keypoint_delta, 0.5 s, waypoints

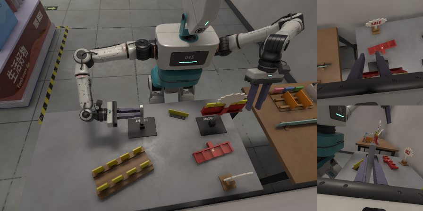R -54 732 441, 98 10 16, 16 -1 -99, 17. L 443 560 385, 6 91 -42, -99 0 -14, 35. Base. Camera 1676, 5 83 56, 100 -6 0

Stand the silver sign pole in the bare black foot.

R499521501502497482497498515 L500500500 B500500500
